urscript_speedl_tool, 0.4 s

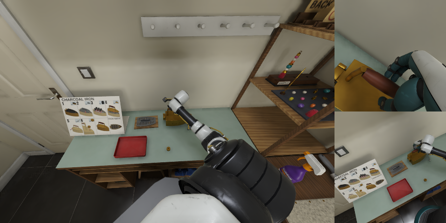R 66 616 628, 0 100 0, -6 0 100, 36, tips 15 21 125, 24 72 125, 6 72 126, -10 40 66, -21 39 60. Base. Camera 761, 0 72 70, 100 0 0

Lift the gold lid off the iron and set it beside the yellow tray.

speedl(in_tool([-0.001, -0.002, 0.000, 0.00, 0.00, 0.02]), a=5)
rq_move(175)
set_thumb([-0.001, 0.012, -0.001])
set_index([0.000, -0.010, -0.001])
set_middle([0.000, -0.013, 0.000])
set_ring([0.000, 0.000, 0.000])
set_little([0.000, 0.000, 0.000])
set_base([0.000, 0.000, 0.000])
